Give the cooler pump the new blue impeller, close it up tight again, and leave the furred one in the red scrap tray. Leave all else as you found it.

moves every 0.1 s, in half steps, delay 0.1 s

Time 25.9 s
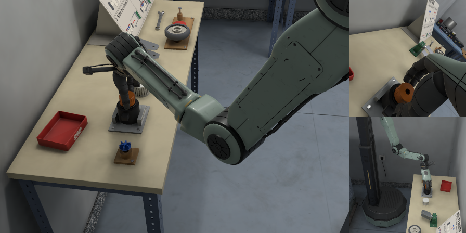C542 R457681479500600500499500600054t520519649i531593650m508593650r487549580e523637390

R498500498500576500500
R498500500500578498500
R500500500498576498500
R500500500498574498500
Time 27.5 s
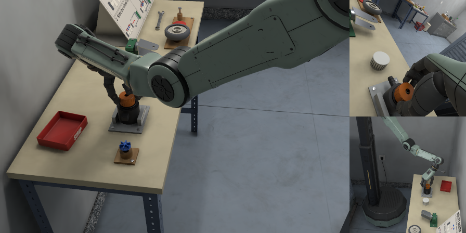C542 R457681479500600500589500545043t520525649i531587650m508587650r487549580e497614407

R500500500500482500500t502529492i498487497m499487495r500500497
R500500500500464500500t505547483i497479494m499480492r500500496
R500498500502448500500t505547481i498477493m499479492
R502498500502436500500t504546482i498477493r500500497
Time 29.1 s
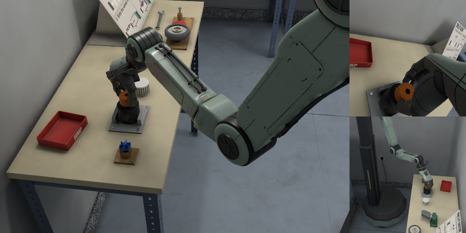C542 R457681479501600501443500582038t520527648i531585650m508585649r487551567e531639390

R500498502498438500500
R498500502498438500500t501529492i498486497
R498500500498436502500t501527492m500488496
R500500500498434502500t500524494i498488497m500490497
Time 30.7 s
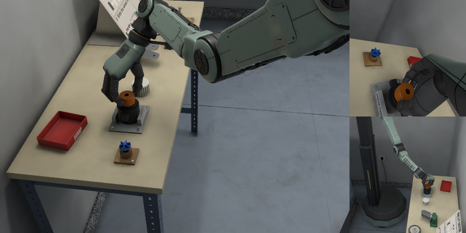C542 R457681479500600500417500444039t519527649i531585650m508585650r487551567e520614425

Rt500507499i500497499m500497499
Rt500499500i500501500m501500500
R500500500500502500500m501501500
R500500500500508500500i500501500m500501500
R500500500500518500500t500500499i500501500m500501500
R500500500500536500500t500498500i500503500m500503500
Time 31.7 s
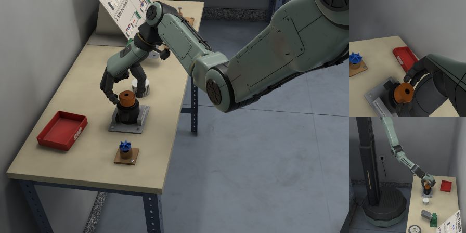C542 R457681479500600500400500494054t519519649i531592650m509593650r487548574e528628411

R500500498500572500500r500500505
R500500500502570500500
R500502500502566500500r500500502
R500502500502564500500
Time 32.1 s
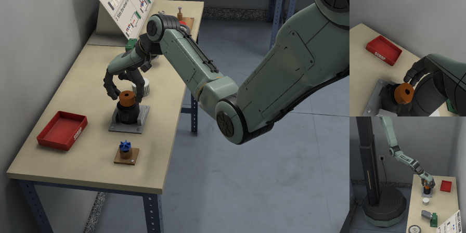C542 R457681479500600500409500541054t519519649i531592650m509593650r487548579e531635400

R500500498500562500500
R500500498500560500500
R498500500502560498500
R498502500502562498500
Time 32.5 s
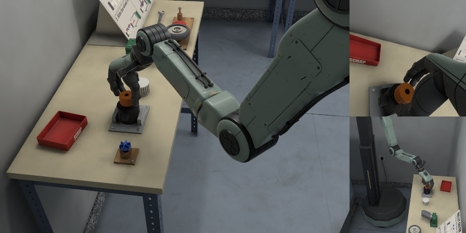C542 R457681479499600500437500578054t519519649i531592650m509593650r487549579e531638392

R498502500500562498500
R500502500500560498500
R500500500500562498500
R500500500500564500500
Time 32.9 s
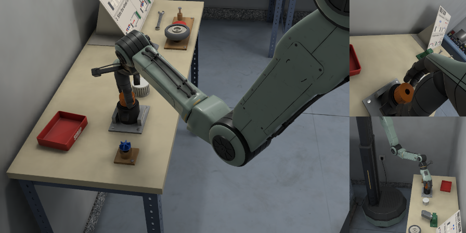C542 R457681479500600500480500598054t519519649i531592650m509593650r487549579e527638389

R498500500500566498500
R498500498500572498500
R498500500500576498500
R500500500500576498500
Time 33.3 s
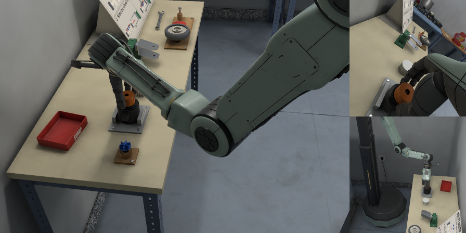C542 R457681479499600501539500592054t519519649i531592650m509593650r487549579e515632394

R500500500498576498500
R500500500498574498500
R498498500498568498500
R500498498498556498500
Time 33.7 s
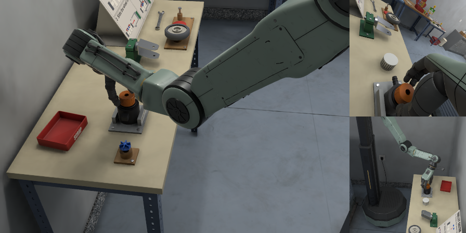C542 R457681479500600501578500562054t519519649i531592650m509593650r487549579e504623401

R502498498498532500500
hold
hold
R500498500500500500500
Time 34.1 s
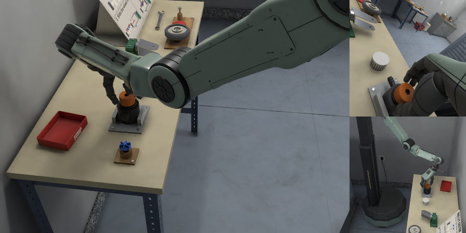C542 R457681479500600500589500545054t519519649i531592650m509593650r487549579e498614407

hold
hold
R500502500t501502500i500498500m500498500
Rt501506500i500495500m500495500
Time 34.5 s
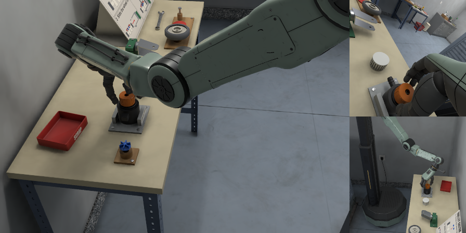C542 R457681479500600500589500545054t519519649i531592650m509592650r487549579e497614407

Rt500509500
Rt500504500i500495500m500495500
Rt500499500i500495500m500495500
R500500500500496500500t500498500i500495500m500495500
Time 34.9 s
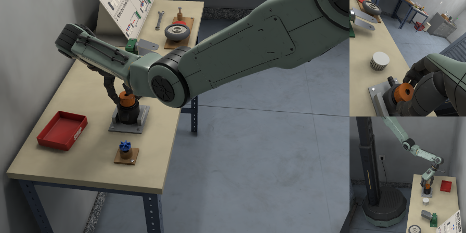C542 R457681479500600500589500545043t520524649i531586650m509586650r487549579e497614407

R500500500500482500500t501520496i499492498m499492497r500500499
R498500500500464500500t504540488i498483495m499483493r500500496
R498500500500448500500t505550480i498478492m499478490
R500498500500436500500t505545483i498479494m499480492r500500496
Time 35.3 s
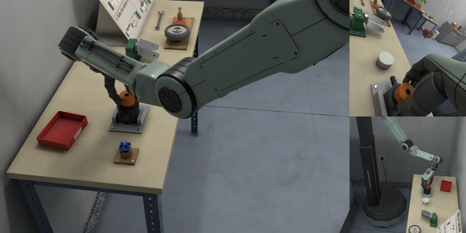C542 R457681479500600499579500561038t519527648i530584649m508584649r487549577e501618404

R500498500502428500500t505543484m499479492r500500497
R500498500502424500500t504538487i497480495m499481493r500500497
R502498500500422500500t503531491i498485496m500485495r500501497
R502500502500424502500t502524494i499488498m500489497r500501497
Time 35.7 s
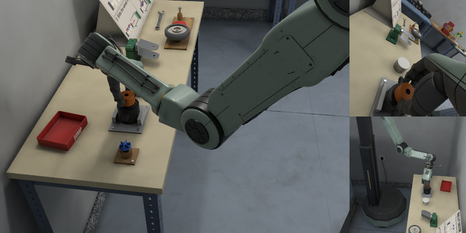C542 R457681479501600500535500594037t519527648i531584650m507584649r487549573e513631394

R500500502500428502500t501518496i499491498m500491498r500501497
R500500500500432502500t501515497i499493499m500493498r500501497
R500500500500436502500t501513498
R500500500500438500500t501514497r500501498
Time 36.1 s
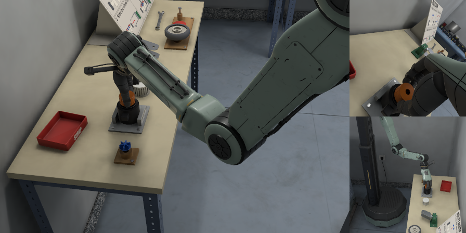C542 R457681479500600500475500597039t520526649i531584650m508584650r487550569e527638389

R500500500500438500500t501519496i499491498m500491497r500501499
R500500500500438502500t501521495i499490497m500490497
R500500500498438502500t501523494i499489497
R500500502498438500500t501524494m500489496
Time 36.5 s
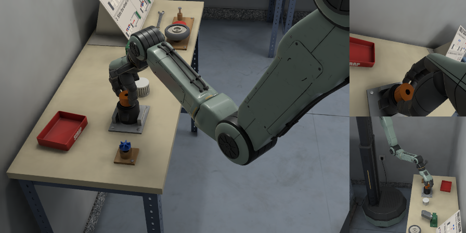C542 R457681479500600501438500578038t519526649i531584650m508584650r487551568e531639390

R500500502498438500500t502525494i498488497m500488496
R500498500498438500500
R500498500498436502500
R500498502498434502500
